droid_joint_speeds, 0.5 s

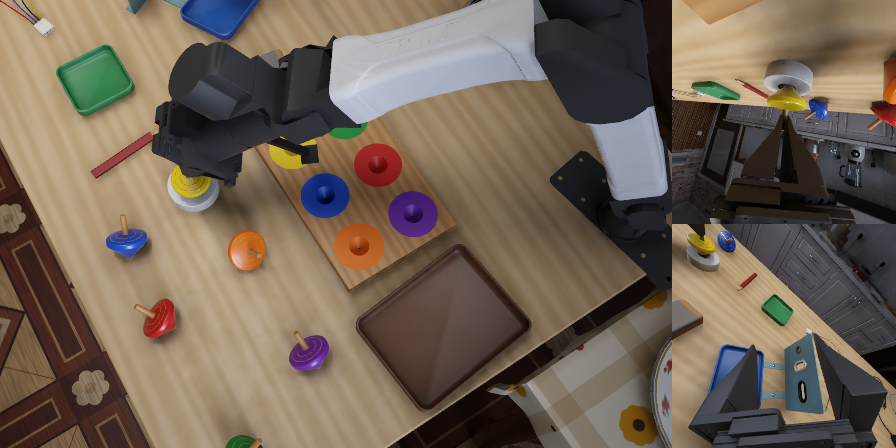R joints -52 -80 168 40 43 103, 264 -311 131, 91 2 -41, 32 -67 67, 75. L joints 45 28 94 9 91 3, 445 -79 69, 56 -52 -65, 66 75 -3, 6. Camera 534 305 813, -22 -27 -94, -76 65 -1

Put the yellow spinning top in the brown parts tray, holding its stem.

[0.00, 0.00, 0.00, 0.00, 0.00, 0.00, 0.00, -0.02, -0.57, 0.21, 0.36, 0.17, -0.28, 1.00]
